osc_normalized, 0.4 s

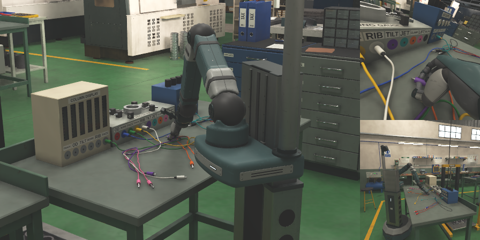R 29 -608 -5, 35 -26 -90, -58 -81 1, 1, tips 18 34 105, 19 57 107, 7 43 73. Base. Camera 834 1564 767, -35 -89 -28, -93 37 0

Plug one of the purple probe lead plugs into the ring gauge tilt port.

[0.000, 0.000, 0.000, 0.000, 0.000, 0.000, 1.00, 0.007, 0.083, -0.057, 0.016, -0.071, -0.060, 0.000, 0.001, -0.028, 0.000, 0.000, 0.000]
